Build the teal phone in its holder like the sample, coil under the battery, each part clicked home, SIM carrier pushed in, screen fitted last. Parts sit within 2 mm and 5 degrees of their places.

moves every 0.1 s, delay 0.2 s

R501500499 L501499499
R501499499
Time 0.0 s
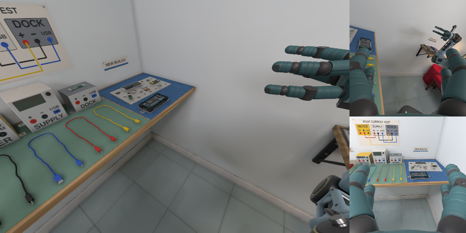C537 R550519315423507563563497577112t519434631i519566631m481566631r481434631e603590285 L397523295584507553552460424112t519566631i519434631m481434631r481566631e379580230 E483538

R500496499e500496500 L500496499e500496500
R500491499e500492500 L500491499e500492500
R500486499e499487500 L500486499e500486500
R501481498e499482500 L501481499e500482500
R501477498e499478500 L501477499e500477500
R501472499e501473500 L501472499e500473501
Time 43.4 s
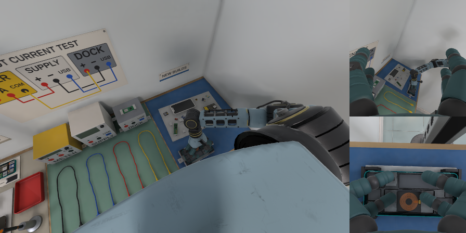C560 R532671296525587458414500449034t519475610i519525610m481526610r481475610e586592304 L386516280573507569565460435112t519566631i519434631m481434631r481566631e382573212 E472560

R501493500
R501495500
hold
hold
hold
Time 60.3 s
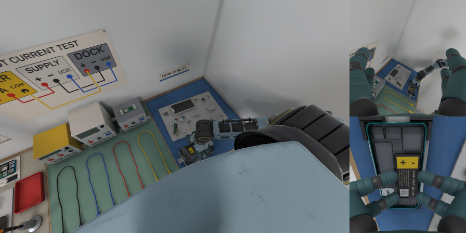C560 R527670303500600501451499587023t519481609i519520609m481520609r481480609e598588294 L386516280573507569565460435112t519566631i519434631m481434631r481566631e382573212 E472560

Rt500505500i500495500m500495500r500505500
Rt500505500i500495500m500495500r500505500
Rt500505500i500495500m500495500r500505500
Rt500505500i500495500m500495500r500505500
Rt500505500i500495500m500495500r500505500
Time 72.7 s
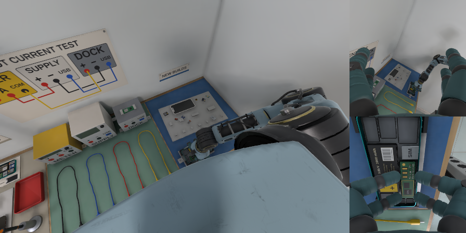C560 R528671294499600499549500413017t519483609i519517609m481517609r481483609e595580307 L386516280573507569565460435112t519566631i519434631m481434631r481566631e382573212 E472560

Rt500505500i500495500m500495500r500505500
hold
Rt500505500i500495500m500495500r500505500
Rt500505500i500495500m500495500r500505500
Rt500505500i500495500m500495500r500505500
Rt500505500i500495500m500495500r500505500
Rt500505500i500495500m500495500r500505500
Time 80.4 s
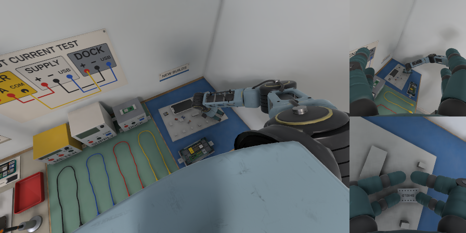C560 R561675355558581513564465432004t519491609i519511609m481520609r481481609e580583317 L386516279573507569565460435112t519566631i519434631m481434631r481566631e382573212 E472560

Rt500503500i500495500
Rt500501499i500498498m500497499r500503499
Rt500502498i500498497m500496498r500504499
hold
R501498499i500498498
R501496499
R501492499
R501489500
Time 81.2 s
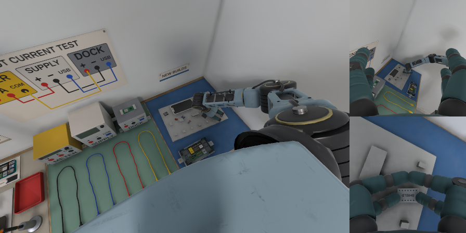C560 R561675355558581513564465432000t519495609i519508609m481519609r481481609e580583317 L386516279573507569565460435112t519566631i519434631m481434631r481566631e382573212 E472560

R501488500
R501488500
R501490499
Rt500501499
hold
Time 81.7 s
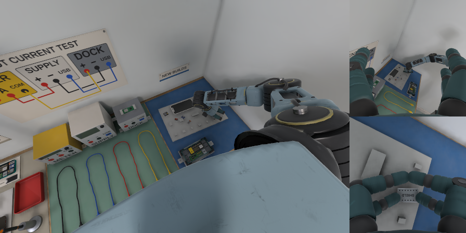C560 R561671355558581513564465432000t519495609i519508609m481519609r481481609e582581317 L386516279573507569565460435112t519566631i519434631m481434631r481566631e382573212 E472560

R500499500
hold
hold
Rt500500499
hold
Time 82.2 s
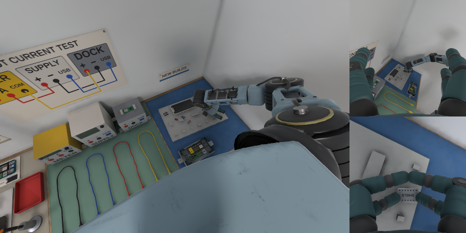C560 R561670355558581513564465432000t519495609i519508609m481519609r481481609e583580317 L386516279573507569565460435112t519566631i519434631m481434631r481566631e382573212 E472560

R499497495501503501500i500499499
R495492488502508503500i500499499e503495502
R490489477505517505500t500501500
R483487465507526507500
R478488453509535508500
R473490443510543509500i500498499
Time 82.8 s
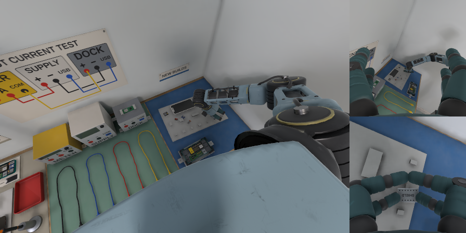C560 R560668353557581511561467428000t519494608i519507608m481519609r481481609e584579317 L386516279573507569565460435112t519566631i519434631m481434631r481566631e382573212 E472560

R470492437510549508500
R468495434510552506500t500501499
R468497433508553503500
R468499433506553500500
R468500433505554498500
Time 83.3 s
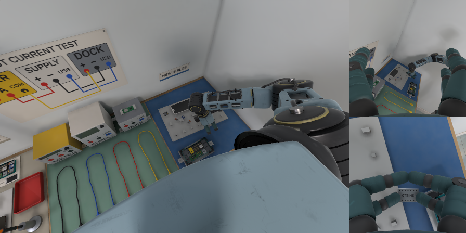C560 R547664329547588491508486401000t519494609i519507608m481519609r481481609e587580314 L386516279573507568565460435112t519566631i519434631m481434631r481566631e382573212 E472560

R467502433503554496500
R469504437502551494500
R473507444500544493500
R478508455500535493500
R485510466499526494500
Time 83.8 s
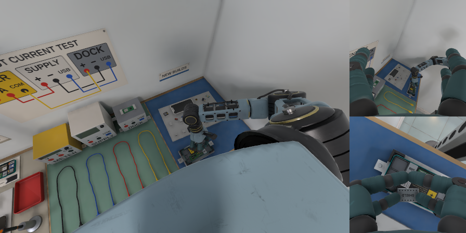C560 R534664301533589468437495422000t519494608i519507608m481519609r481481609e586587309 L386516279573507568565460435112t519566631i519434631m481434631r481566631e382573212 E472560

R491508478499517496500
hold
R499502496
R500501499
hold
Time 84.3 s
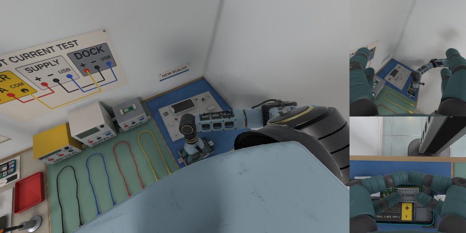C560 R527667287527586456413502450000t519494608i519507608m481519609r481481609e584593305 L386516280573507569565460435112t519566631i519434631m481434631r481566631e382573212 E472560

hold
R501502500
R501505500500501501500
R501506500
R501506499
R501505499500500500500
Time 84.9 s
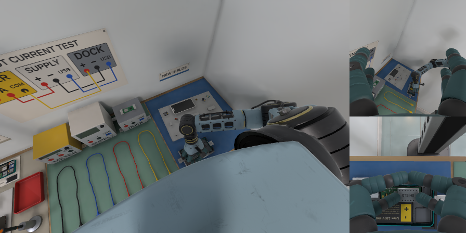C560 R527668287526586456413501451000t519494608i519507608m481519609r481481609e584593305 L386516280573507569565460435112t519566631i519434631m481434631r481566631e382573212 E472560

R501504499
hold
hold
hold
hold
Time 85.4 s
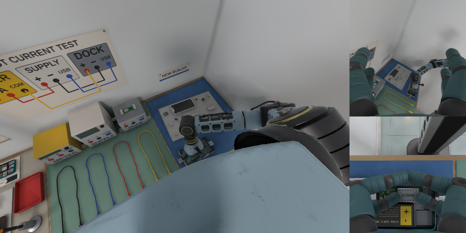C560 R527670287526586456413501451000t519494608i519507608m481519609r481481609e583594305 L386516280573507569565460435112t519566631i519434631m481434631r481566631e382573212 E472560

Rt500496501i500503500m500498499r500502499
Rt500488501i500511500m500501499r500498499
Rt500485501i500515501m500503500r500496500
Rt500487500m500504500r500496500
Ri500508500
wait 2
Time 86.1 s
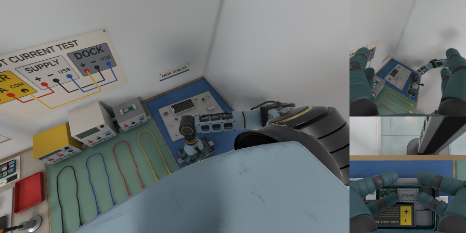C560 R527670287526586456413501451023t519480609i519519609m481521609r481478609e583594305 L386516280573507569565460435112t519566631i519434631m481434631r481566631e382573212 E472560

hold
R501498500
R501495500
R501493500
R501492499
R501494499
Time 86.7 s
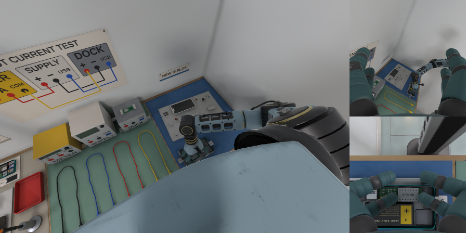C560 R527669287526586456413501451029t519477609i519523609m481523609r481477609e583594305 L386516280573507569565460435112t519566631i519434631m481434631r481566631e382573212 E472560

hold
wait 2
Rt500505500i500495500m500495500r500505500
hold
Rt500505500i500495500m500495500r500505500
Rt500505500i500495500m500495500r500505500
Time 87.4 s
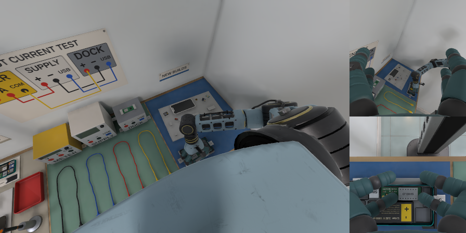C560 R527668287526586456413501451029t519477609i519523609m481523609r481477609e584593305 L386516280573507569565460435112t519566631i519434631m481434631r481566631e382573212 E472560

Rt500505500i500495500m500495500r500505500
Rt500505500i500495500m500495500r500505500
Rt500505500i500495500m500495500r500505500
Rt500505500i500495500m500495500r500505500
Rt500505500i500495500m500495500r500505500
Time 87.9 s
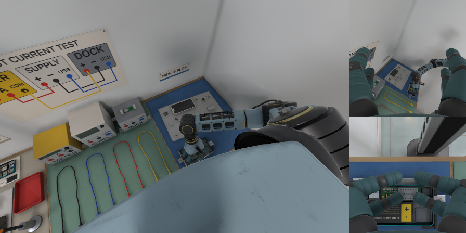C560 R527668287526586456413501451012t519486609i519515609m481515609r481485609e584593305 L386516280573507569565460435112t519566631i519434631m481434631r481566631e382573212 E472560

Rt500505500i500495500m500495500r500505500
Rt500505500i500495500m500495500r500505500
Ri500495500m500495500r500505500
Rt500501499i500499499m500499499r500501499
R501502499500501501500t500502498i500497498m500497498r500503498
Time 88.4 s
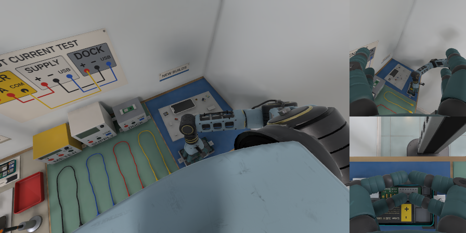C560 R527668287526586456413501451000t519493609i519509609m481509609r481492609e584593305 L386516280573507569565460435112t519566631i519434631m481434631r481566631e382573212 E472560

R501504498501501501500
R501506498
R502507498
R502508498t500502499
R502509498
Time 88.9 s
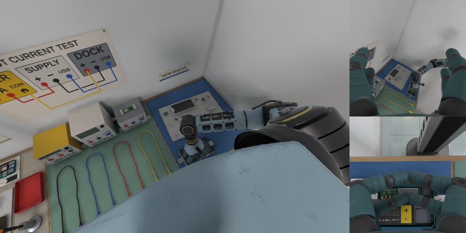C560 R527669287525586456412501452000t519495609i519507609m481507609r481494609e584593305 L386516280573507569565460435112t519566631i519434631m481434631r481566631e382573212 E472560

R501509498
R501510498
R502511498r500502500
R502511499m500499501
R502509499499500500500
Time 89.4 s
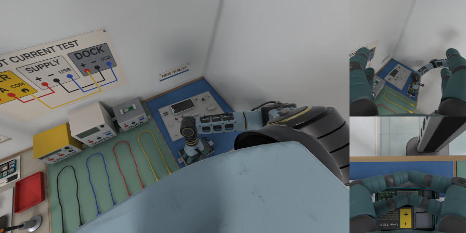C560 R527671287524587457412501452000t519495609i519507609m481506606r481494606e584594305 L386516280573507569565460435112t519566631i519434631m481434631r481566631e382573213 E472560

R502508500t500501499i500498498r500502502
R501503501
R501498501m500500503
R501492502
R500487502r500501502
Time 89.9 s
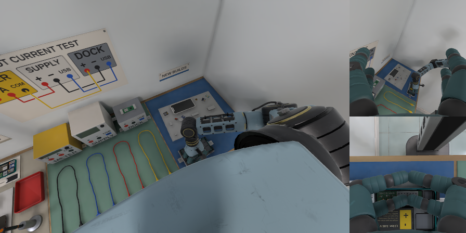C560 R527672287523588458412500452000t519495609i519507609m481506605r481493605e584594305 L386516280573507569565460435112t519566631i519434631m481434631r481566631e382573213 E472560

R499481503t500501499m500499500r500501500
R498479504
R499484503
Ri500499499
Rr500502499
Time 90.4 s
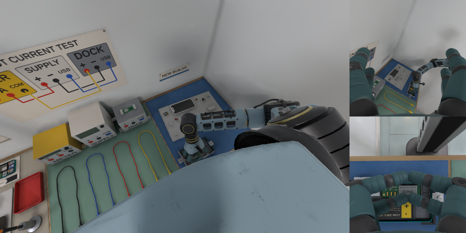C560 R526666287524587457412500452000t519494609i519507609m481507608r481493608e585592305 L386516280572507569565460435112t519566631i519434631m481434631r481566631e382573212 E472560

hold
Rm500498499
hold
R500497503500502500500t500499499i500500499m500499499r500500499
R498491511501506501500t500494500i500504500m500504500r500496500
R495487523501513502500t500489501i500509501m500509501r500490501
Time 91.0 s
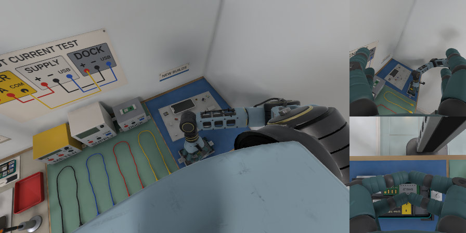C560 R526664288524587456412500452000t519494609i519508609m481507608r481494608e585592306 L386516280573507569565460435112t519566631i519434631m481434631r481566631e382573212 E472560

R492485537502520503500t500489501i500510501m500510501r500490501
R489488551501528503500
R485491562500534503500i500504500
R483495569497538503500i500501500
R482499573495540503500
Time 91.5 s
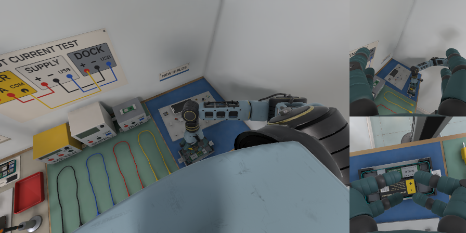C560 R523660297515588454406499467015t519484609i519516609m481515609r481485609e587588308 L386516280573507569565460435112t519566631i519434631m481434631r481566631e382573212 E472560

R482504574493540503500t500501500i500499500
R482509574491540502500
R483515567490536502500
R485519557490530501500
R489522542492522501500
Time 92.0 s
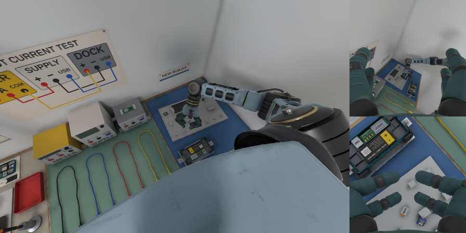C560 R514659329482583448404496527018t519483609i519517609m481517609r481483609e580590311 L386516279572507569565460435112t519566631i519434631m481434631r481566631e382573212 E472560

R493521527495515501500
R496517515497509500500
R499511506
hold
hold
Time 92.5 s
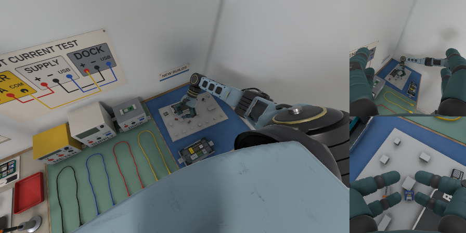C560 R509667347463576447417500556018t519483609i519517609m481517609r481483609e565594315 L386516279572507569565460435112t519566631i519434631m481434631r481566631e382573212 E472560

hold
hold
R502504500
R503508501500501501500
R502511500
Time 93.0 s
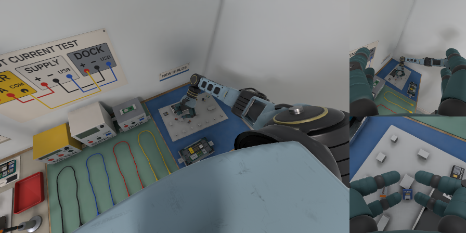C560 R509669348463576447418500558018t519483609i519517609m481517609r481483609e563594316 L386516279573507569565460435112t519566631i519434631m481434631r481566631e382573212 E472560

R501511498
R500510497
R500508498
hold
hold
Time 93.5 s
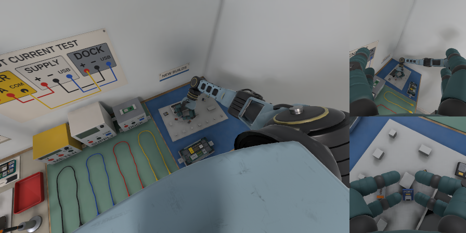C560 R509673347462576447419500558018t519483609i519517609m481517609r481483609e560595316 L386516279573507569565460435112t519566631i519434631m481434631r481566631e382573212 E472560

hold
hold
hold
R501499498
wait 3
Rt500505500i500495500m500495500r500505500
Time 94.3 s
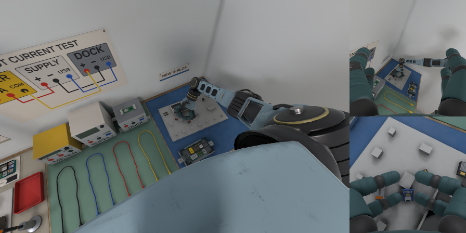C560 R509674347462576447419500558018t519483609i519517609m481517609r481483609e559595316 L386516279573507569565460435112t519566631i519434631m481434631r481566631e382573212 E472560

hold
Rt500505500i500495500m500495500r500505500
Rt500505500i500495500m500495500r500505500
Rt500505500i500495500m500495500r500505500
Rt500505500i500495500m500495500r500505500
Rt500505500i500495500m500500499r500500499
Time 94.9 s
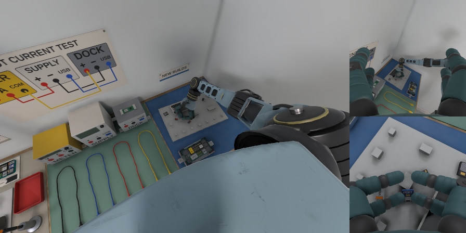C560 R509674347462576447419500558007t519489609i519512609m481512609r481488609e559595316 L386516279573507569565460435112t519566631i519434631m481434631r481566631e382573212 E472560

Rt500501499i500499499m500497498r500503498
R500500498t500501498i500498497m500495496r500505496
R501497498t500500498i500499497m500496497r500504497
R501494498i500498498m500495497r500505497
R501490499
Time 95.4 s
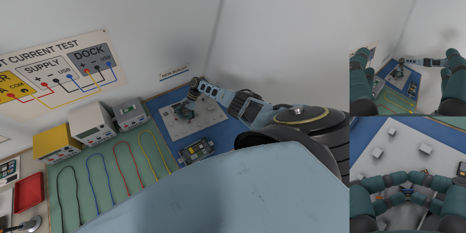C560 R509674347462576447419500558000t519493608i519507608m481512610r481488610e559595316 L386516279573507569565460435112t519566631i519434631m481434631r481566631e382573212 E472560

R501488499i500499500m500496498r500504498
R501487499
R501489499
R501492499m500496497
hold
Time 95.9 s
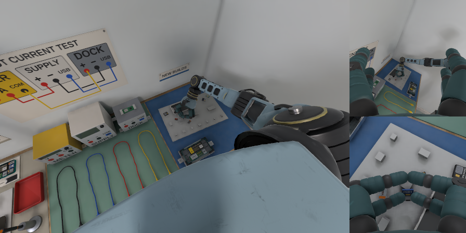C560 R509670347462576447419500558000t519493608i519507608m481512610r481488610e563594315 L386516279573507568565460435112t519566631i519434631m481434631r481566631e382573212 E472560

hold
Rr500504497
hold
hold
R505494493501501498500e515496499
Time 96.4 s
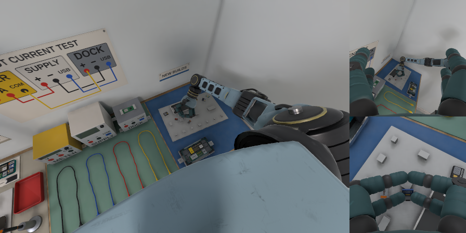C560 R509668347462576447419500558000t519493608i519507608m481512610r481488610e564594315 L386516279573507569565460435112t519566631i519434631m481434631r481566631e382573212 E472560

R510488485503503495500e533493493
R519485472505507492500
R526486460507511489500
R533489447510514486500
R537492438512517484500
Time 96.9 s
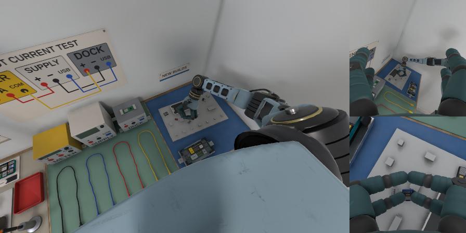C560 R513665342465581453422502562000t519493608i519507608m481512610r481488610e574592313 L386516279573507568565460435112t519566631i519434631m481434631r481566631e382573212 E472560

R539497433513518484500
R539502433513519486500
R534507440511517488500
R528510449509514491500
R520512463507510494500
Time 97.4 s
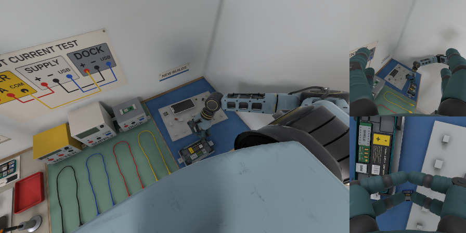C560 R528664318476594477441504581000t519493608i519507608m481512610r481488610e600576303 L386516280573507568565460435112t519566631i519434631m481434631r481566631e381573212 E472560

R514513476505507496500
R508510487
hold
hold
hold
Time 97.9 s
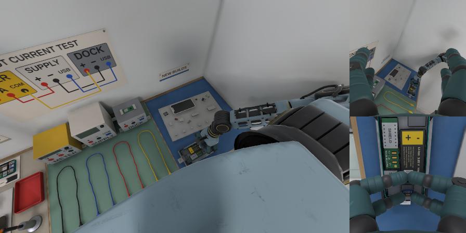C560 R535669306481597488451501587000t519493608i519507608m481512610r481488610e605569300 L386516280573507568565460435112t519566631i519434631m481434631r481566631e381573212 E472560

hold
hold
hold
R501500500
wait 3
R500502499501501501500
R500505499
R500507499
R500507499
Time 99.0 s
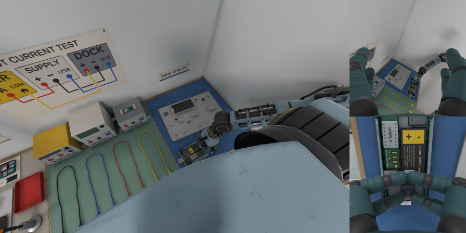C560 R536670306481597488452501588000t519493608i519507608m481512610r481488610e606569299 L386516280573507569565460435112t519566631i519434631m481434631r481566631e381573212 E472560

R500505499
hold
R501501500
hold
hold
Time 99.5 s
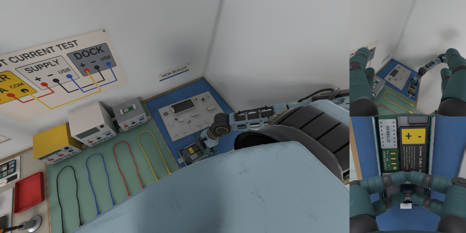C560 R535672306480597489452500588000t519493608i519507608m481512610r481488610e605571299 L386516280573507569565460435112t519566631i519434631m481434631r481566631e381573212 E472560

hold
Rt500499500i500500499m500497498r500503498
Rt500496500i500503500m500499498r500501498
Rt500493501i500507501m500502499r500498499
Rt500493501i500507501m500503499r500497499
Ri500506501m500504500
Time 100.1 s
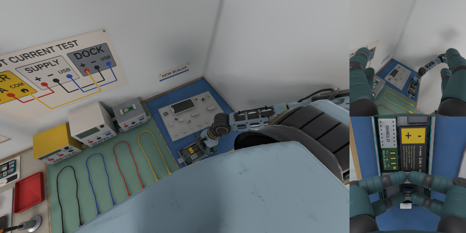C560 R535672306480597489452500588001t519491608i519508608m481512609r481488610e605572299 L386516280573507569565460435112t519566631i519434631m481434631r481566631e381573212 E472560

Rm500502500
R501499499
R501497499
R501494499
R500492499
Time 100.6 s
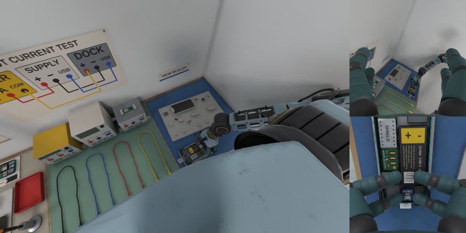C560 R535672306480597489452500588014t519485609i519515609m481515609r481485609e605571299 L386516280573507569565460435112t519566631i519434631m481434631r481566631e381573212 E472560

R500493499
R500495499
hold
hold
hold
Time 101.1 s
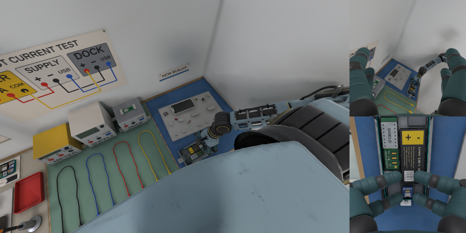C560 R535670306480597489452500588014t519485609i519515609m481515609r481485609e606570299 L386516280573507569565460435112t519566631i519434631m481434631r481566631e381573212 E472560

Rt500505500i500495500m500495500r500505500
hold
Rt500505500i500495500r500505500
Rt500505500i500495500m500495500r500505500
Rt500505500i500495500m500495500r500505500
Rt500505500i500495500m500495500r500505500
R501500499t500501500i500499500m500499500r500501500
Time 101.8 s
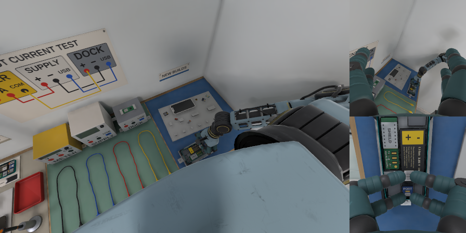C560 R535670306480597489452500588003t519491609i519510609m481510609r481490609e606569299 L386516280573507569565460435112t519566631i519434631m481434631r481566631e381573212 E472560

R502502499500500501500t500502498i500496497m500497498r500503498
R502504499t500502498i500496497m500497498
R502506499
R501507499500499501500
R500507499
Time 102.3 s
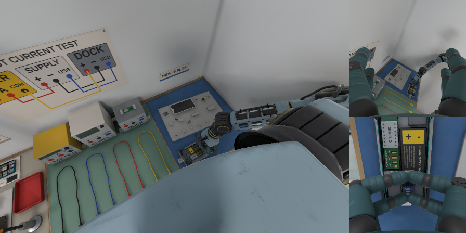C560 R536670306480597489452500588000t519494609i519507609m481506609r481493609e606569299 L386516280573507569565460435112t519566631i519434631m481434631r481566631e381573212 E472560

R500508499
R500508499i500498498
R500510499t500501499
R500510499m500499500
R500510499r500502501
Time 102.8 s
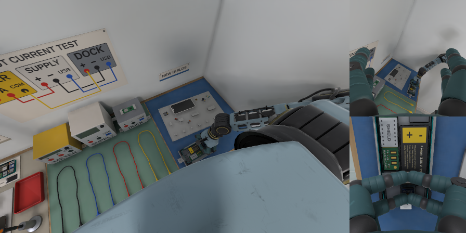C560 R536673306479597489452500588000t519494609i519506609m481506608r481494608e605571299 L386516280573507569565460435112t519566631i519434631m481434631r481566631e381573212 E472560

Ri500498499
Rr500501502
R501503499m500500503
R501498499
R501492500r500500503
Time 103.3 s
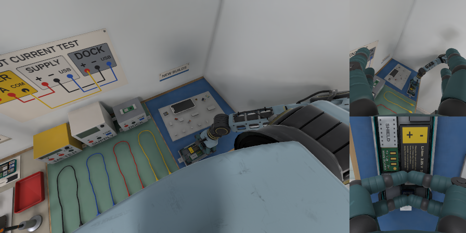C560 R536674306480597490452500588000t519494609i519507609m481506605r481494605e605573299 L386516280573507569565460435112t519566631i519434631m481434631r481566631e382573213 E472560

R502486500m500500502
R504481501t500501499
R506479501
R505484501i500499498r500502499
hold
